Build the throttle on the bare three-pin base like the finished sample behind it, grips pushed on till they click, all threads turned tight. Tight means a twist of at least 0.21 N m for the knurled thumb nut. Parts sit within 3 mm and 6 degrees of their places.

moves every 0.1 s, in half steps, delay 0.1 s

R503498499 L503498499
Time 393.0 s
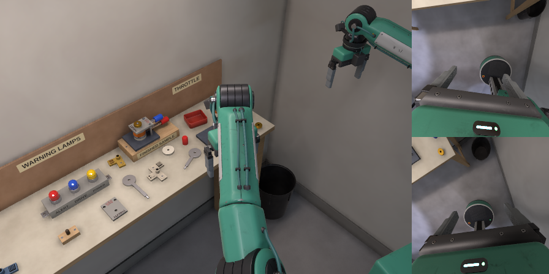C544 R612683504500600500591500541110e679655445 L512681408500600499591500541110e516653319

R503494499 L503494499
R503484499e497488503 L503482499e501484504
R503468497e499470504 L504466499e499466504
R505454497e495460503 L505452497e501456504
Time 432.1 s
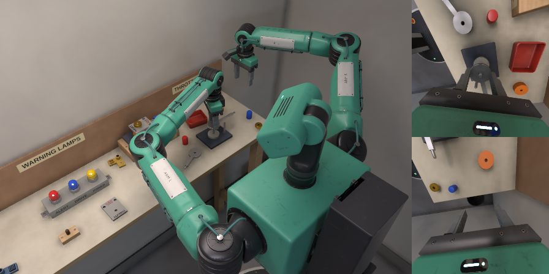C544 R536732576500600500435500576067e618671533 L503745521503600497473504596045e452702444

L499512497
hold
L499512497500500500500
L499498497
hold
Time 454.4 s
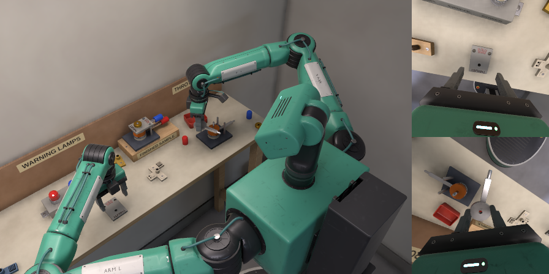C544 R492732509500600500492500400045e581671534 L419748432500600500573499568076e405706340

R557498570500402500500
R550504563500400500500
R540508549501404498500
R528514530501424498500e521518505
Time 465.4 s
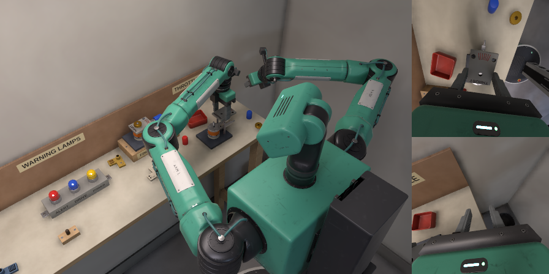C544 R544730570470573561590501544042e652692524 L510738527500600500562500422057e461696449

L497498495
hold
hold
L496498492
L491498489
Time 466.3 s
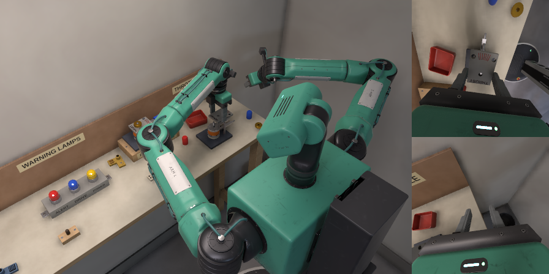C544 R544730570470573561590501544042e652692524 L506738524501600498562497422057e456697447

L482502483
L494502492
hold
hold
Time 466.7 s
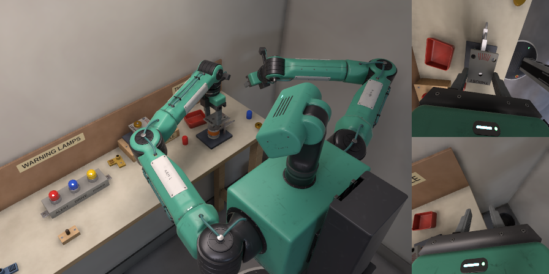C544 R544730570470573561590501544042e652692524 L502739521503600495562494422057e452698444

hold
L499498497
L499500497
L499502497
L501506498
L501508498
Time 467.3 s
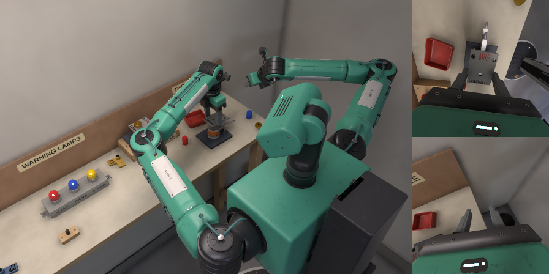C544 R544730570470573561590501544042e652692524 L502739521503600495562494422057e452699444

L499508497
L499508497
L499508497
R499498497 L499508497
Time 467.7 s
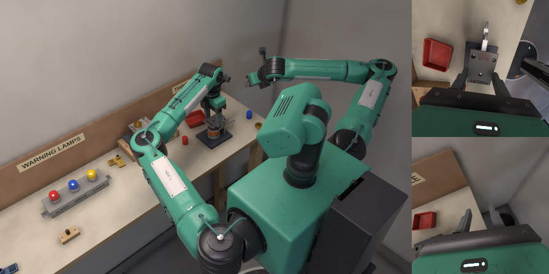C544 R544730570470573561590501544042e652692524 L502742521503600495562494422057e452700444

L499510497e499500497
L498510499
L498508499
L498508499502498501500
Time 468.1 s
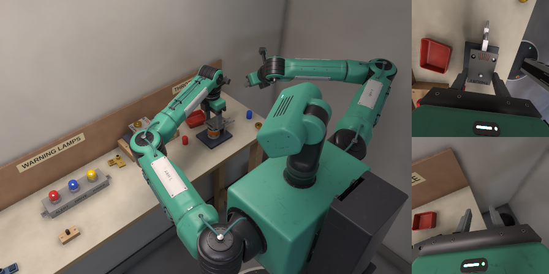C544 R544730570470573561590501544042e652692524 L502744521503600495562494422057e452700444

L499510497507498504500
L499508497511500506500
L499508497507500504500
L499508497
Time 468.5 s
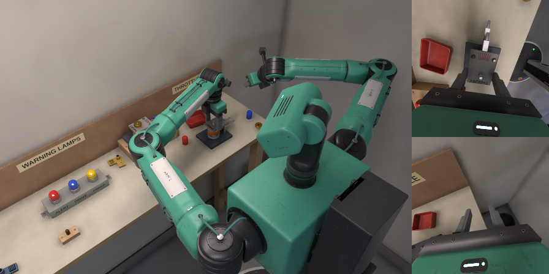C544 R544730570470573561590501544042e652692524 L502746521501600499562499422057e451701444

hold
hold
L501500498500500500517
L499498497
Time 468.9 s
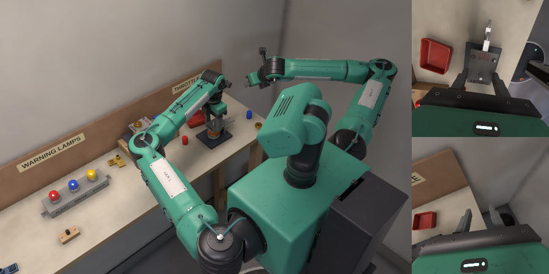C544 R544730570470573561590501544042e652692524 L502747521500600500562500422057e451701444

hold
L499494496
L501484496
R497496495 L499472496
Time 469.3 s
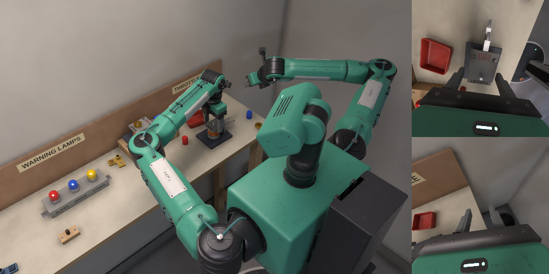C544 R544730570470573561590501544042e652692524 L502747521500600500563500422074e451701444

R489496488 L487452489
R474498476 L466436482
R449496457 L431440466
R428496440e427468534 L403458450502500501460e431482443
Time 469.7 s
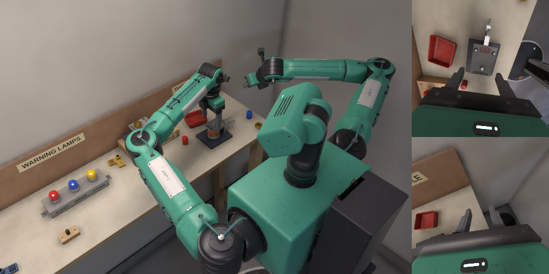C544 R541730568470573561590501543042e650691526 L499738519500600500563500422074e448697442

R409496427501500498500e405460538 L386466443502500501460e421486435
R402494421e388460538 L384470442500500500460e428490431
R401496418e377464532 L386470443498500499479e435490431
R401496418e371466526 L388470443e441470423
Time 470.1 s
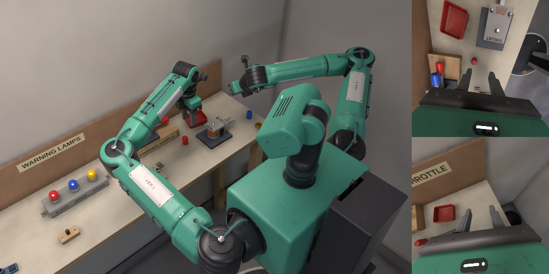C544 R523729554471573562590500543042e630683533 L476730508500600501563501422033e432694428

R399494417e366470516 L388470443e446466423
R399494417e363474506 L388470443500498500500e451480426
R399498417 L392472445e459494433
R399502417 L400474452e467496440
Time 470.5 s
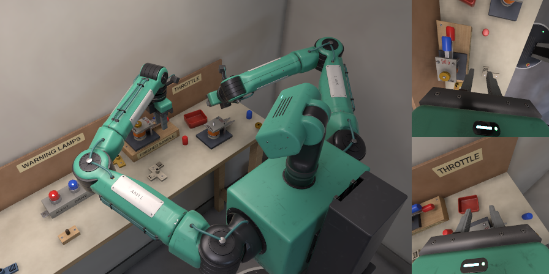C544 R501729536471573562590500543042e602676537 L452724497500600500563500422030e420688411

R401512418 L428480463
R407524424 L457486477
R431542443 L482494490
R458552463
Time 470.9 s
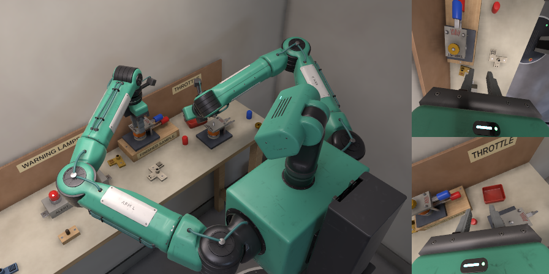C544 R479732519471573562590500543042e573675533 L435720489501600500563500422030e414687401

R482546483 L504498499
R497530495
hold
R503502499
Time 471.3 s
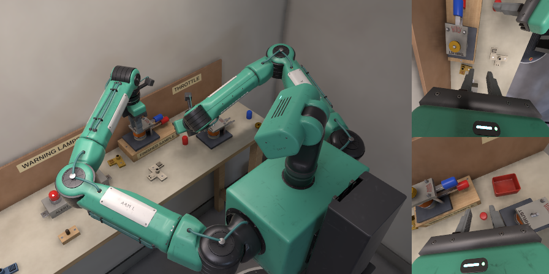C544 R473741515471573562590500543042e564680531 L434720488500600500563500422030e414687400

hold
hold
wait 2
R504498499
R506498500 L506498502
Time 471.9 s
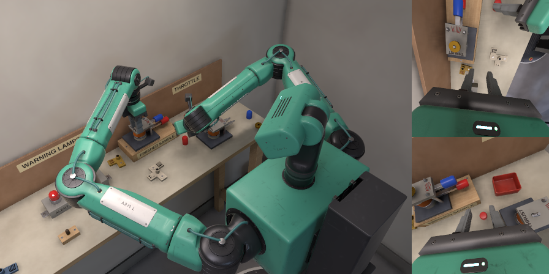C544 R473742515470573561590500544042e564680531 L434720488500600500563500422030e414687400

hold
hold
hold
R500510500
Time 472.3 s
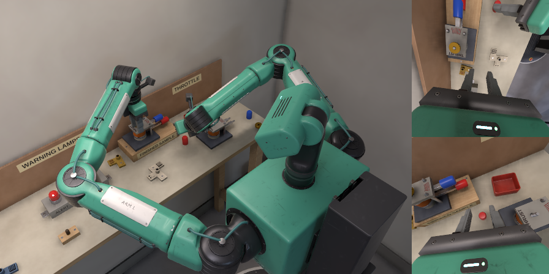C544 R474742515470573561590500544042e564680532 L435720489500600500563500422030e414687401

R499524502
R501540504
R501552503502500501500
R502556501
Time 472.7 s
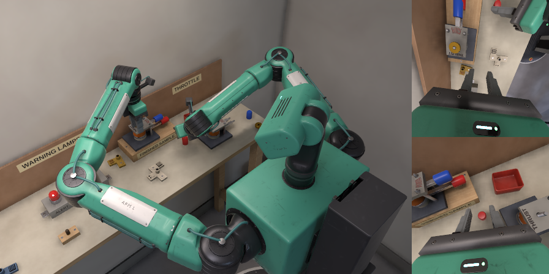C544 R473748516471573562590500543042e563683532 L435720489500600500563500422030e414687401

R501552498
R501536498
R503520499
hold
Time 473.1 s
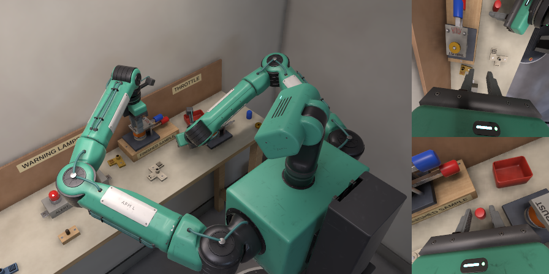C544 R473758516470573562590500543042e561689532 L435720489500600500563500422030e414687401

hold
R501498498500500500460
R501498498500500500460
R501498498500500500472
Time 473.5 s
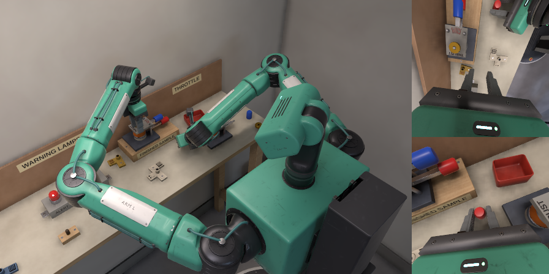C544 R473759516470573562590500543023e561690532 L435720489500600500563500422030e414687401

hold
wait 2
R503486499
R502472501
R502448501
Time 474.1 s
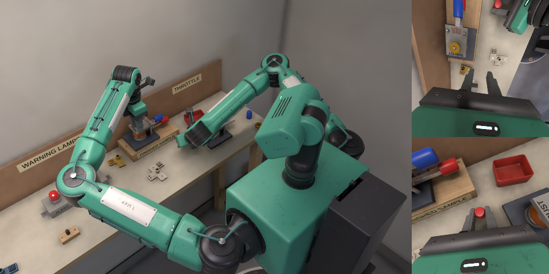C544 R473758516470573562590500543022e561689532 L435720489500600500563500422030e414687401

R503426499499504497500
R506412496482520492500
R513408494460538487500
R530424499442550485500
